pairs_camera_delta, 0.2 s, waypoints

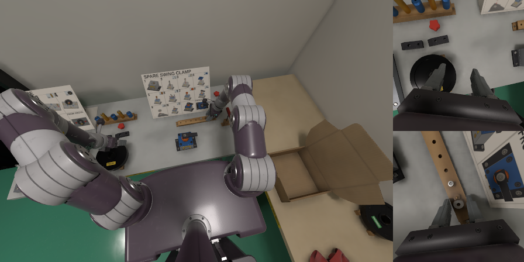R 81 -99 1026, -37 41 83, 2 -89 45, 38. L -419 57 789, 6 8 99, 99 14 -7, 60. Base. Camera 900, 0 -46 -89

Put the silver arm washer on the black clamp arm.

R: position x=+0 y=+0 z=+0 rotation rx=+0.1 ry=+0.0 rz=+0.0 grip=-38 | L: position x=+0 y=+0 z=-1 | base forward=+0 left=+0 turn_left=+0.0
